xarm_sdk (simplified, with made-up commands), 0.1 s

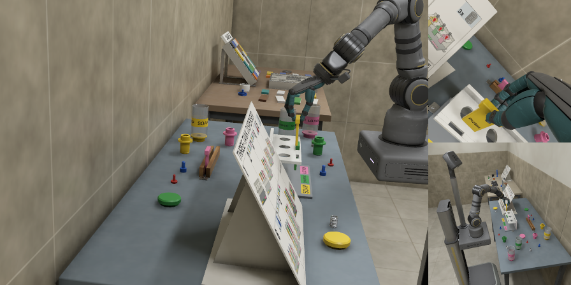R 429 266 210, 1 0 -100, 100 -9 1, 7, tips 13 32 105, 18 52 106, 3 51 106. Base. Camera 610 1642 539, 3 -96 -29, -100 -5 6
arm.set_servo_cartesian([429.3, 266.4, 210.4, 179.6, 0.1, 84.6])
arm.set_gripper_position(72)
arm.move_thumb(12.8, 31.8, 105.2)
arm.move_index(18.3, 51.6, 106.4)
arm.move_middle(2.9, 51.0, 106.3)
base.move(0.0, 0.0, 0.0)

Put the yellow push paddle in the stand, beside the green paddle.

arm.set_servo_cartesian([420.8, 271.7, 182.9, 179.9, 0.1, 84.6])
arm.set_gripper_position(0)
arm.move_thumb(13.2, 48.2, 99.4)
arm.move_index(17.4, 44.2, 104.1)
arm.move_middle(3.4, 44.4, 103.4)
base.move(0.2, -0.1, 0.0)
